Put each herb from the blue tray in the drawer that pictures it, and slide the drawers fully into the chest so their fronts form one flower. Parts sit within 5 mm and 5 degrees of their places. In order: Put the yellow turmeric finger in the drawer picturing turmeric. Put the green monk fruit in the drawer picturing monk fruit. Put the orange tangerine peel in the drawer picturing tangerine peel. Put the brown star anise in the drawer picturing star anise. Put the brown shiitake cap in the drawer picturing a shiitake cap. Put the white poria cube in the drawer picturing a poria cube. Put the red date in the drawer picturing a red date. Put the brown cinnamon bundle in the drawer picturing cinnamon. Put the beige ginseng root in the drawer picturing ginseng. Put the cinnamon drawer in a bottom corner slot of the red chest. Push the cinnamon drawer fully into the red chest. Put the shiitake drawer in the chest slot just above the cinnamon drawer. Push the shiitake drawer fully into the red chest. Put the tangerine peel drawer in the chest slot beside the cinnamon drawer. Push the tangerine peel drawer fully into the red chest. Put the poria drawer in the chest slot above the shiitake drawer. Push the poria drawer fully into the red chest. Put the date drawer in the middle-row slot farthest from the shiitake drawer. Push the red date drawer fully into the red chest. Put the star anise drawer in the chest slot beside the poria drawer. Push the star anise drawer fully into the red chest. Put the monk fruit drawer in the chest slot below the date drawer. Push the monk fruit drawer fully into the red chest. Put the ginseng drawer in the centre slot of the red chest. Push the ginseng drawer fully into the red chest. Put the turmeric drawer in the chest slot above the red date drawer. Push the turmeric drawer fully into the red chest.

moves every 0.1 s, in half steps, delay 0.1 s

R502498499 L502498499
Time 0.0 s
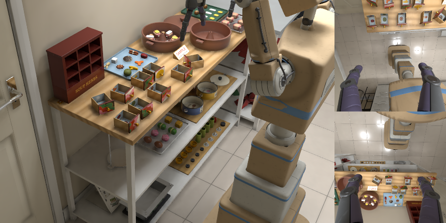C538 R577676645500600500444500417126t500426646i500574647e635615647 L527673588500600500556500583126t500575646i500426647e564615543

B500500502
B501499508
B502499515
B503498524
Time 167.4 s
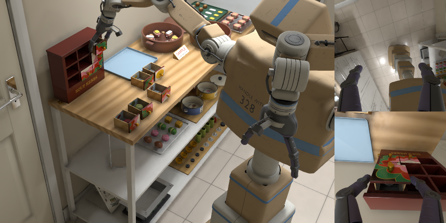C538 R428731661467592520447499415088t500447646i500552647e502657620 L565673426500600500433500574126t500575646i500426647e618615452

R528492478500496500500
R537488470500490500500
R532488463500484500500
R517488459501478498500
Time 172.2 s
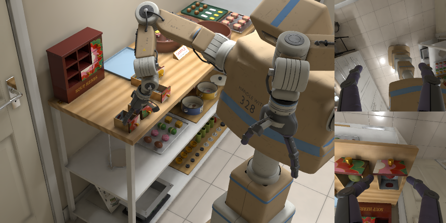C538 R470773582468593519449500414076t500453646i500546647e487671608 L565673426500600500433500574126t500575646i500426647e618615453

R502518499
hold
R504498501
hold
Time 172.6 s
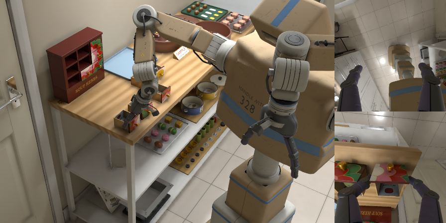C538 R469777582468593519449500414076t500453646i500546647e485672605 L565673426500600500433500574126t500575646i500426647e618615453

hold
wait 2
R500496500
hold
hold
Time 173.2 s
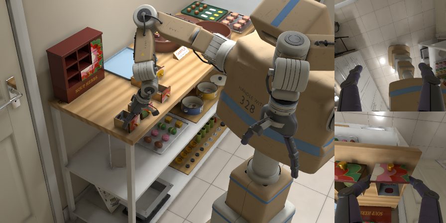C538 R469777582468593519449500414076t500453646i500546647e486673606 L565673426500600500433500574126t500575646i500426647e618615453

hold
Rt500512500i500489500
hold
Rt500511500i500488500
Rt500501499i500495499
Rt500507499i500485498
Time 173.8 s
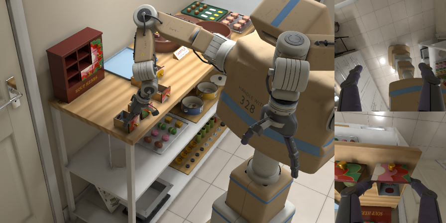C538 R469777582468593519449500414064t500461646i500541647e486673606 L565673426500600500433500574126t500575646i500426647e618615453

Rt500514497i500475495
R504494499t500517497
R504490499t500520496i500474494
R502480499
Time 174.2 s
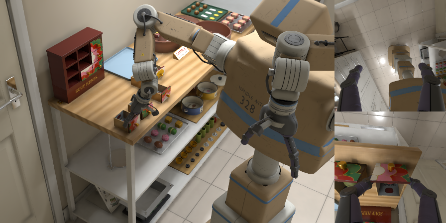C538 R469777582468593519449500414062t500460646i500539647e486672606 L564673426500600500433500574126t500575646i500426647e618615453

R502468501
R502450501
R501430502e519466522
R494420509e525444517
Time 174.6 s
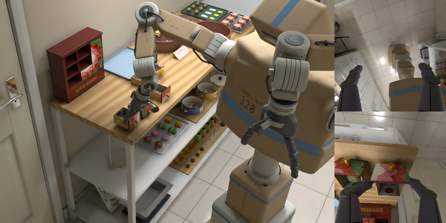C538 R469771582468593519449500414062t500461646i500539647e488671609 L564673426500600500433500574126t500575646i500426647e618615453

R480424520e531436516
R459438537503500503500e538448529
R436454554505498505500e539468533
R421464566504496507500
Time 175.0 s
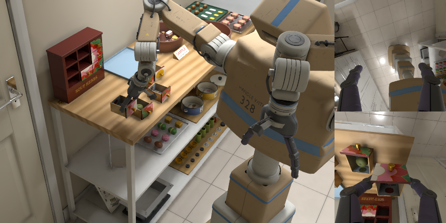C538 R465757586467593519450500414062t500461646i500539647e494660614 L565673426500600500433500574126t500575646i500426647e618615452

R415466571504496509500
R415468571506498510500
R416468569506498508500
R416470569504496507500
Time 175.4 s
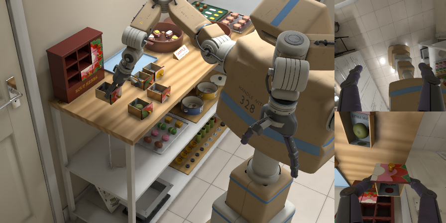C538 R448751600462590521452500413062t500461646i500539647e501655619 L564672427500600500433500574126t500575646i500426647e618615452

R419472566504496507500
R425476559504498507500
R435486549
R449492536
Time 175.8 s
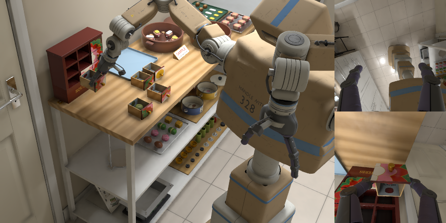C538 R430746613459588522453500412062t500461646i500539647e501656619 L565673426500600500433500574126t500575646i500426647e618615452

R462496527
R478496515
hold
hold
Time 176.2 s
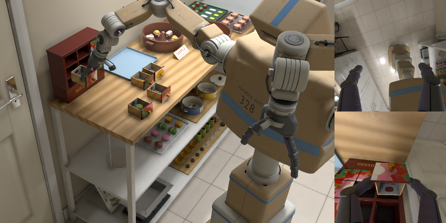C538 R421746619458588522453500412062t500461646i500539647e498660618 L564673426500600500433500574126t500575646i500426647e618615452

hold
R504496501
R504496501499498502500
R500496506500496506500
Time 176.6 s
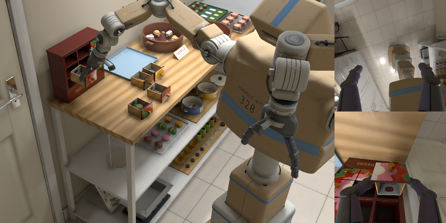C538 R421746620458588523453500412062t500461646i500539647e498660618 L565672426500600500433500574126t500575646i500426647e618615452

R496494509501496511500
R495494511
R495496511
R493498511
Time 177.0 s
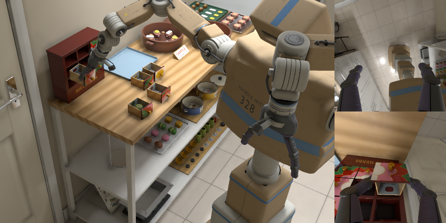C538 R420746621453586522455499411062t500461646i500539647e499660620 L565673426500600500433500574126t500575646i500426647e618615452

R494500509
R490496508501502498500
R485490509498504493500
R479484509494508490500
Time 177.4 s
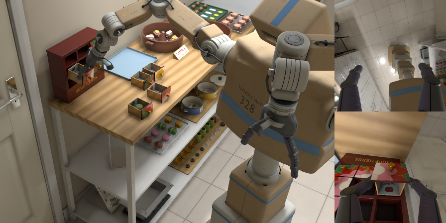C538 R417746623454586522455499411062t500461646i500539647e498662619 L565673426500600500433500574126t500575646i500426647e618615452

R477484510491512487500
R475488510493512488500
R474492512
R476494514499502498500
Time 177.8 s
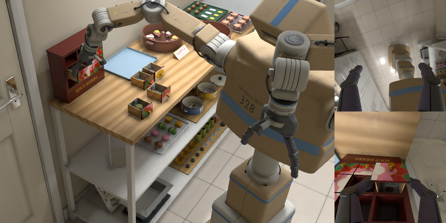C538 R412744625463590521449499414062t500461646i500540647e491664611 L564673426500600500433500574126t500575646i500426647e618615452

R479494515
R487494509
hold
hold
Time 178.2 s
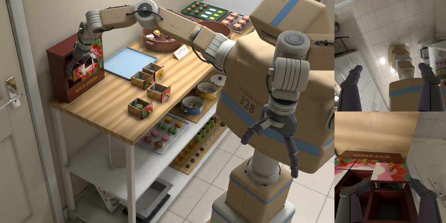C538 R407744628465591520448499415062t500461646i500539647e486666604 L564672426500600500433500574126t500575646i500426647e619615452

hold
hold
hold
hold
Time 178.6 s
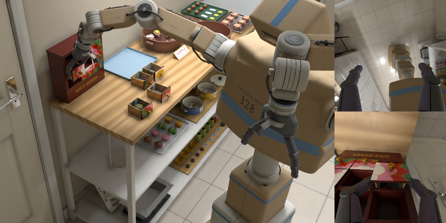C538 R407744628464591521448499415062t500461646i500539647e486666604 L565672426500600500433500574126t500575646i500426647e619615452

R508496500
hold
hold
Rt500516497i500476495
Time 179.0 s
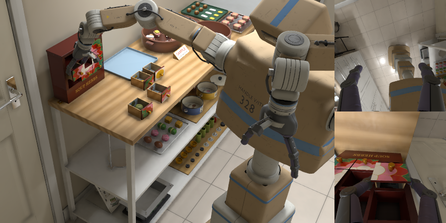C538 R407744628464591521448499415062t500461646i500539647e486666604 L564673426500600500433500574126t500575646i500426647e618615452

Rt500507499i500489499
Rt500499500i500501500
Rt500498500i500503500
Rt500496500i500504500
Rt500487500i500512500
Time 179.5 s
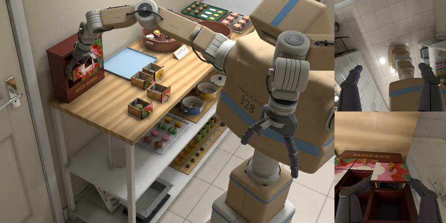C538 R407744628464591521448499415066t500459646i500542647e486666604 L564673426500600500433500574126t500575646i500426647e618615452

hold
Rt500492500i500507500
Rt500498500
hold
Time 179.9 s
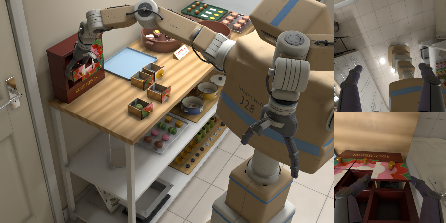C538 R407744628464591521448499415088t500447646i500552647e486666604 L565673426500600500433500574126t500575646i500426647e618615452

hold
R514496495
R522496487500498500500
R533496478500496500500
R539494469500492500500
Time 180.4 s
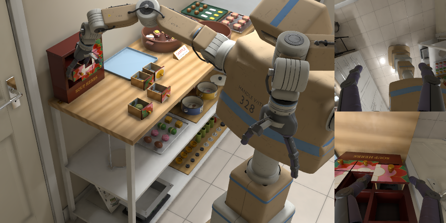C538 R409744626464591520449499414088t500447646i500552647e488665606 L564673426500600500433500574126t500575646i500426647e618615452

R531492461500484500500
R515490456500476500500
R496492468501476498500
R481492487502484499500
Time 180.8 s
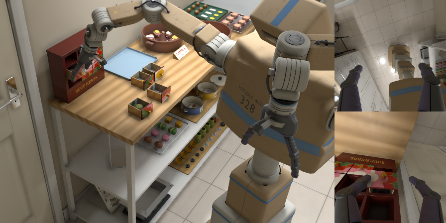C538 R413743618462591516460499408088t500447646i500552647e492664613 L565673426500600500433500574126t500575646i500426647e618615452

R474494506500492500500
R471494515
R475496518
R480494513
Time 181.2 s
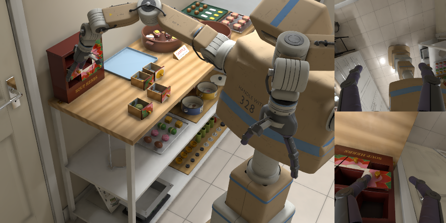C538 R406743619462591514464499407088t500447646i500552647e489664607 L564673426500600500433500574126t500575646i500426647e618615452

R492496508
hold
R502496501501498502500
hold
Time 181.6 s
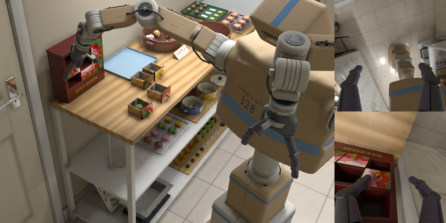C538 R404743621462591514464499407088t500448646i500552647e486665604 L565673426500600500433500574126t500575646i500426647e618615452

hold
hold
hold
hold
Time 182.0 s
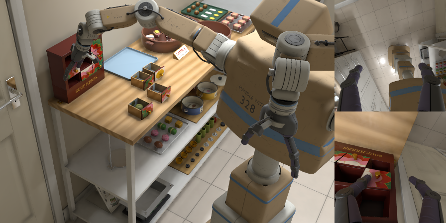C538 R404743621461591514464500407088t500447646i500552647e486665604 L565673426500600500433500574126t500575646i500426647e618615452

hold
R501494502500498500500
hold
Rt500500501
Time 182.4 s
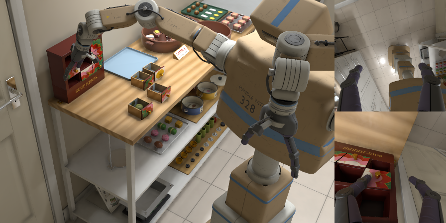C538 R404743621462591514464500407087t500448646i500552647e486665603 L565673426500600500433500574126t500575646i500426647e618615452

hold
hold
R502496501t500499500
hold
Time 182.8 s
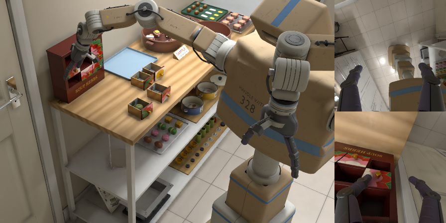C538 R404743621462591514464500407087t500448647i500552647e486665603 L565673426500600500433500574126t500575646i500426647e618615452

hold
hold
hold
hold
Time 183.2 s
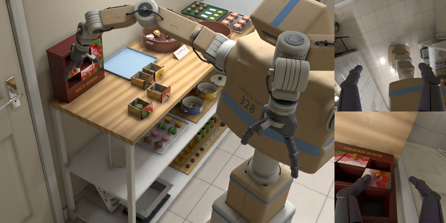C538 R404743621462591514464500407088t500448646i500552647e486665603 L565673426500600500433500574126t500575646i500426647e618615452

hold
Rt500499499
hold
hold
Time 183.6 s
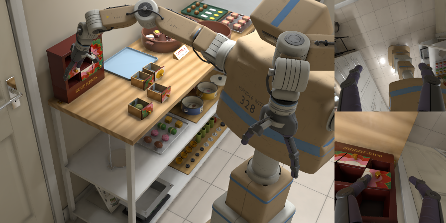C538 R404743621462591514464500407088t500448646i500552647e486665603 L565673426500600500433500574126t500575646i500426647e618615452

R514496493t500502500i500498500
R530496487t500505501i500496500
R555498481500500500500
R572498479t500504500i500496500
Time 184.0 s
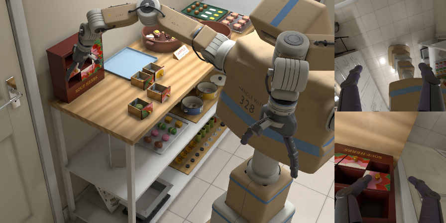C538 R407743619461591514465500406083t500450646i500550647e488664606 L564673426500600500433500574126t500575646i500426647e618615452

R578500485501502498500i500497500e546504562
R579506498499502498500t500497500i500499500e542488546
R580510511499504496500t500502500i500492500e545468534
R591514517499506496500t500499500i500498500e546460529
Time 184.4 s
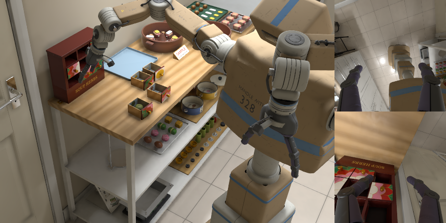C538 R422745617462591514464499407079t500451646i500547647e497663619 L565673426500600500432500574126t500575646i500426647e618614452

R605516525498506493500t500508500i500489499
R615518528498506493500t500501500i500503500
R617520528496508493500
R615522526496508493500t500497500
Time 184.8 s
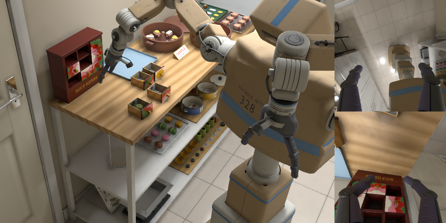C538 R443749622466593515460500408069t500456646i500542647e509654625 L565673426500600500433500574126t500575646i500426647e618615452

R615520528498508493500
R613520527498506493500
R611518527498506493500
R615520526498506493500
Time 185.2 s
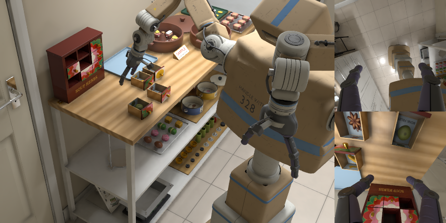C538 R465753627470594515455499411076t500454646i500546647e522648629 L565673426500600500433500574126t500575646i500426647e618615452

R615520528498506493500
R613520525496508493500
R611518527495508495500
R599524524497506495500
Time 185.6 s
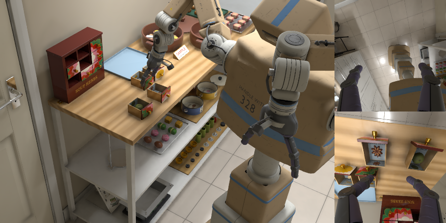C538 R488758632475596514450499413076t500453646i500546647e534644632 L565673426500600500433500574126t500575646i500426647e618615452

R584532520497504495500
R553536512
R527532507501502498500
R510522503
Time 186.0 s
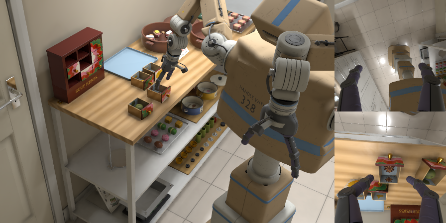C538 R502765636477596513448499414076t500453646i500546647e544647634 L565673426500600500432500574126t500575646i500426647e618615452

hold
hold
R504496499
hold
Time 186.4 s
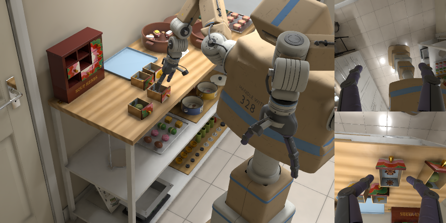C538 R503767636477596514448500415076t500453646i500546647e543649636 L565673426500600500433500574126t500575646i500426647e618615452

R502506499
R501518498
R501532498
R502542499
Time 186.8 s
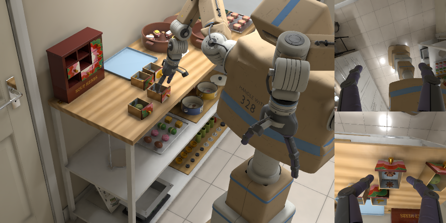C538 R503770635477596513448500415076t500453646i500546647e542651636 L565673426500600500433500574126t500575646i500426647e618615452

R502540499501502498500
R502530499
R504516499500500500500
hold
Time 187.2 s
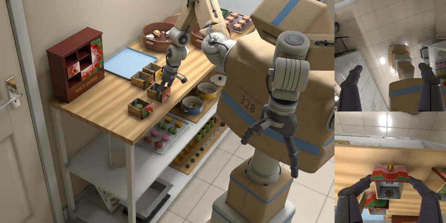C538 R503778635478597514447500415076t500453646i500546647e538658639 L564673426500600500433500574126t500575646i500426647e618615452

R504498501
hold
R502498501
hold
hold
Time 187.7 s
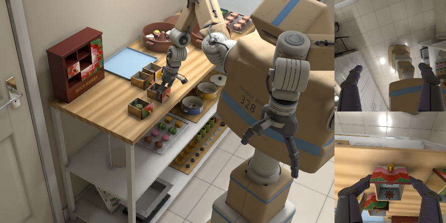C538 R503778635478597514447500415076t500453646i500546647e538658639 L565673426500600500433500574126t500575646i500426647e618615452

R500498500
hold
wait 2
Rt500508500i500492500
Rt500512500i500489500
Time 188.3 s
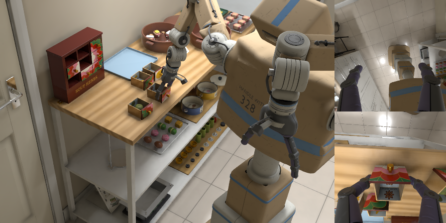C538 R503778635478597514447500415076t500454646i500546647e537659639 L565673426500600500433500574126t500575646i500426647e618615452

Rt500512500i500488500
Rt500501499i500497499
Rt500507499i500486498
Rt500513497i500477495
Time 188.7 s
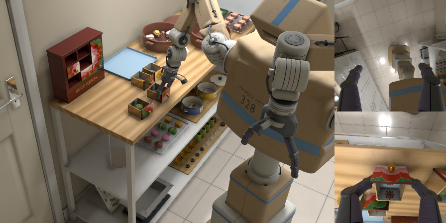C538 R503778635478597514447500415065t500460646i500541647e537659639 L565673426500600500433500574126t500575646i500426647e618615452

Rt500517497i500475495
R502492501t500520496i500474494
R502486501
R502474499e513484497
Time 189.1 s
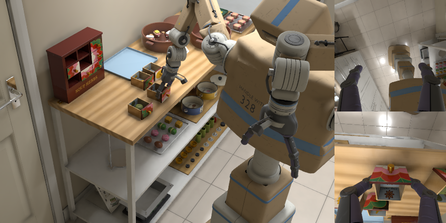C538 R502778636478597514447500415062t500461646i500539646e537658639 L565673426500600500433500574126t500575646i500426647e618615452

R504462499i500473495e519474492
R504442499e522456485
R498428499e523444477
R486420498
